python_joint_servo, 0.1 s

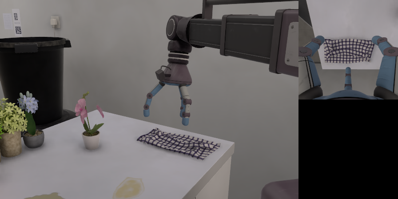R joints -10 129 129 9 -97 -5, 703 151 1084, -14 14 -98, 96 27 -10, 127, tips 0 -72 146, 62 36 146, -62 36 146. Torso joints 846. Camera -77 369 1367, 94 -18 -28, -19 -98 0
arm.servo_j([-0.169, 0.129, 0.129, 0.163, -1.687, -0.086])
arm.gripper.move(0.127)
arm.move_thumb(0.000, -0.072, 0.146)
arm.move_index(0.062, 0.036, 0.146)
arm.move_middle(-0.062, 0.036, 0.146)
torso.move(0.846)

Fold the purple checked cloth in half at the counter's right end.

arm.gripper.move(0.126)
arm.move_thumb(0.000, -0.071, 0.146)
arm.move_index(0.061, 0.035, 0.146)
arm.move_middle(-0.061, 0.036, 0.146)
